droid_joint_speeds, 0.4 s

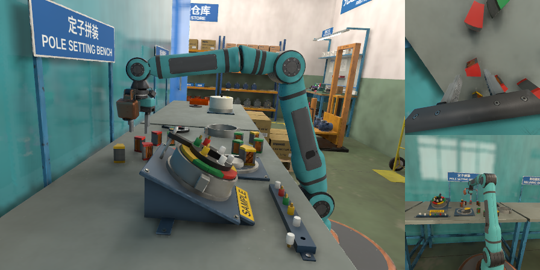R joints -27 15 84 0 81 -74, 725 346 86, 0 0 -100, -98 -19 0, 51. Base. Camera 139 1194 321, 35 -91 -23, -93 -37 6

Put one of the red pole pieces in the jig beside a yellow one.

[0.00, 0.00, 0.02, 0.00, -0.02, 0.01, 0.54, 0.000, 0.000, 0.000]
